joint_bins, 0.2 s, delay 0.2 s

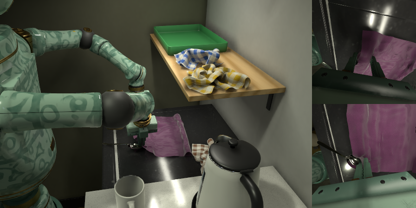R joints 90 3 -115 76 -100 59 -36, 460 61 45, 0 24 -97, 100 3 0, 2. L joints 86 47 -106 93 108 -73 -29, 476 240 49, -1 -14 -99, 100 -10 1, 39. Torso joints 385. Base. Camera 348 -768 679, 18 86 -48, 98 -21 -1

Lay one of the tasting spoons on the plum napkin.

133 129 129 133 129 131 129 0 132 130 129 132 131 124 130 67 128 128 128 128
